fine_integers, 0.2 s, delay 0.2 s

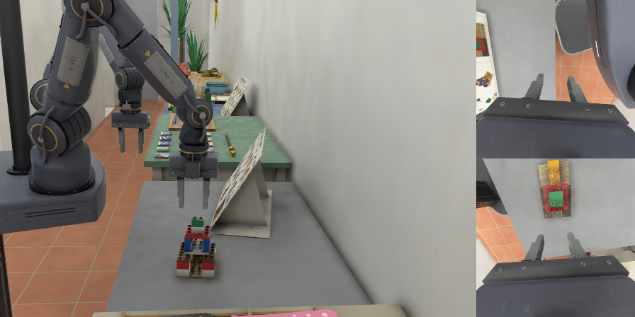R 340 -361 210, 0 0 -100, 91 -40 0, 46. L 282 78 232, 0 0 -100, -92 40 0, 46. Base. Camera 16 -1290 619, 41 87 -29, 91 -41 4
34040,-36074,20991,26308,17139,15,4559,28154,7808,23174,17199,-26277,32,4628,0,0,0

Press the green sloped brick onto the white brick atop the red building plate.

33435,-37294,21061,26325,17121,-28,4559,28177,7822,23157,17203,-26281,24,4629,-4,-4,3
